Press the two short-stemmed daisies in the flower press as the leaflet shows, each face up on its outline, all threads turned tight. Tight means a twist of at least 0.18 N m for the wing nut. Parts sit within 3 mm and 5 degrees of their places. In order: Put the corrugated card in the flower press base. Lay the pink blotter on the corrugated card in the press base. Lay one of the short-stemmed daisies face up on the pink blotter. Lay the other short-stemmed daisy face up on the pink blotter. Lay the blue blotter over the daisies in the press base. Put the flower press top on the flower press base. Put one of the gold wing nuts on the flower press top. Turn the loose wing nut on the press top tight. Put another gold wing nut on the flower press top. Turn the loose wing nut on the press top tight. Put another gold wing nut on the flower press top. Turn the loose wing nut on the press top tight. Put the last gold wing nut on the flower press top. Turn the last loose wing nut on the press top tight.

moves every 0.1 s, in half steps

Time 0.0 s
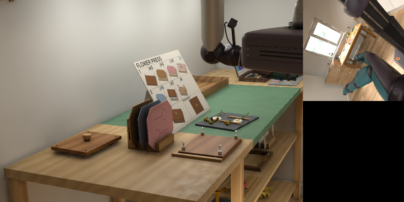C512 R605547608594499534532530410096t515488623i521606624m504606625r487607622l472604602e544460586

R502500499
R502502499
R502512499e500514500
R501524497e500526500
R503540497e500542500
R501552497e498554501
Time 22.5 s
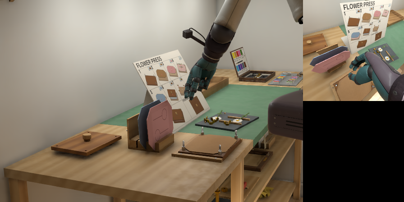C512 R528579635471590468476525594013t515533624i524561626m506561626r490541566l478539559e581461575

R428486498530430488500
R430488497530428488500
R432492498529428487500
R432494498532430488500
R434500498530432488500
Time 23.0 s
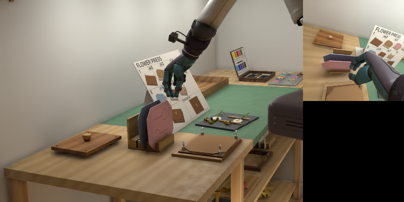C512 R514577636494598480433511574013t515533624i524561626m506561626r490541566l478539559e578463578

R439502498528436489500
R449504499524446490500
R462504499518458492500
R476502497511472496500
R487500498508484498500
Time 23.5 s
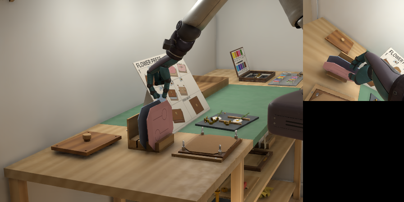C512 R504578636505600496411507546013t515533624i524561626m506561626r490541566l478539559e575467582

hold
R499500498502496499500
R502500499
hold
hold
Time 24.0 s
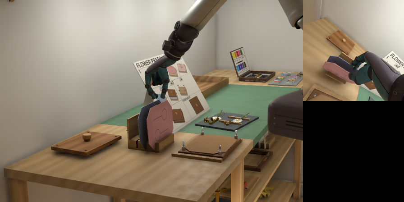C512 R503579636506600498410506542013t515533624i524561626m506561626r490541566l478539559e575467582

R504514499
R504530499
R503544497499500503500
R504544499
R503532497
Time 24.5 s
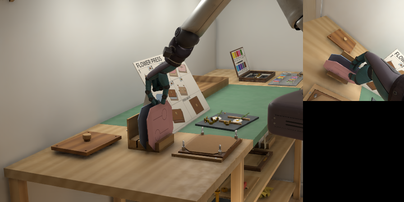C512 R503585636505600497410506542013t515533624i524561626m506561626r490541566l478539559e574470586

hold
Rm500503500
Rt500505500i500495500m500496500
hold
Rt500505500i500494500
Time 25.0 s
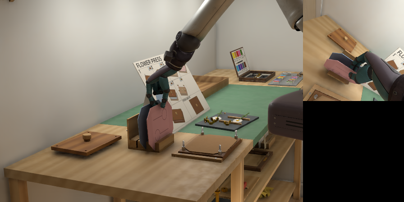C512 R503587636505600497410506542005t515536624i524557626m506556625r490541566l478539559e575471588

Rt500504500i500494500m500496500
Rt500504500i500494500m500496500
Rt500504500m500496500
Rt500504498i499498498m500500499
Rt501509497i498497498m500498498r500500498l501500498
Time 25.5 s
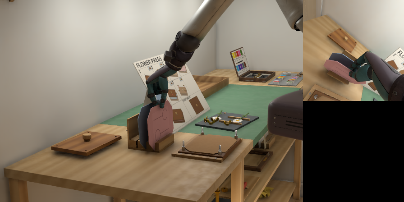C512 R503587636505600497410506542000t515538625i524552626m506553626r490541566l478539559e574471588

Rt501512495i498495497m500496497r500500497
Rl501501497
Ri499494498r500500497
Rm499495498r500500497l501500498
Rl500500498
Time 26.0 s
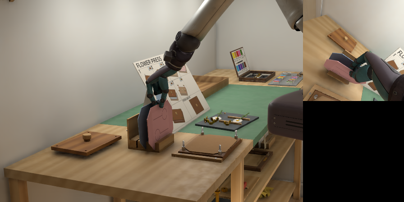C512 R503587636505600497410506542000t515540624i524552626m506553625r490540561l479540555e574471588

Ri498494498r500500497l500500498
hold
R503490501r500501497l500501498
R503474501
R501448502
R498420501r500501498l500501498
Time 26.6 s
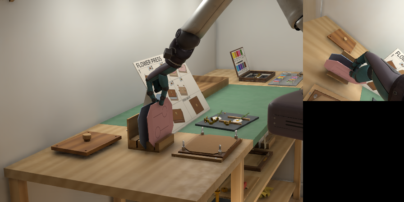C512 R503583636505600497410506542000t515540624i524552626m506552625r490541557l478541552e575469586

R500390500498506501500e509458434
R507364496492516502500e517450421
R520354490483532507500e528448416
R531360484475548512500
R540392481469560514500
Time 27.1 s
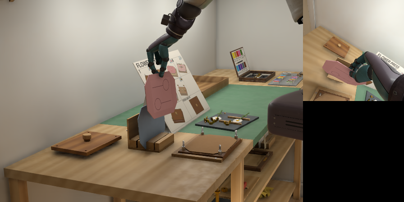C512 R505558635500599490417506555000t515540624i524552626m506553625r490542556l478542551e580459571

R544436480465564515500
R545478482465566515500
R545506484463568516500
R545520484464568518500
R548526485466568517500
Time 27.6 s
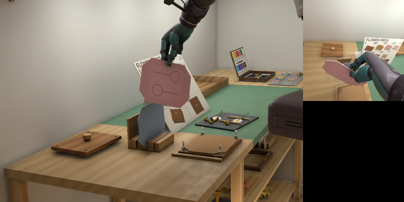C512 R513551630479593470449516585000t515540624i524552626m506553625r490542556l478542551e585455562

R550526484465568515500
R550526484465568515500
R550526486465568515500
R553528488465566515500
R553530488465566515500
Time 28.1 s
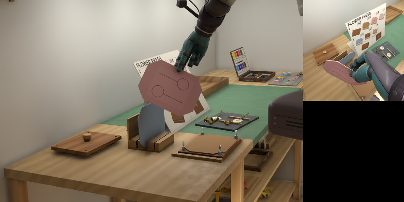C512 R521557627452580465491536593000t515540624i524552626m506553625r490542556l478542551e588453559

R553528489466568517500
R555530487466568517500
R555532489466568517500
R557536488463568516500
R558540490463568516500
